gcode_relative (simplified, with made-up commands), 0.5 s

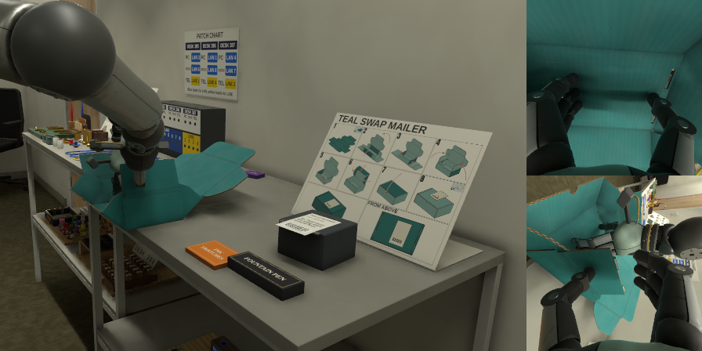R 497 -84 150, 30 84 -45, 14 43 89, 58, tips 0 -38 145, 23 37 146, 0 37 146, -23 38 147. L 517 39 19, 1 -1 -100, 0 100 -1, 99, tips 0 59 145, 23 -58 147, 0 -58 147, -23 -57 147. Base. Camera 82 -1060 367, 61 76 -22, 78 -62 4

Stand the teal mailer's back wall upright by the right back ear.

T1 G91 G1 X-6.7 Y-99.8 Z8.1 A-12.3 B4.8 C-0.6 S59.2
T1 M100 (thumb) 0.0 -1.0 -0.1
T2 G91 G1 X0.0 Y0.0 Z0.0 A0.0 B0.0 C0.0 S84.4
T2 M100 (thumb) 0.0 -0.2 1.0
T2 M100 (middle) 0.0 0.2 1.2
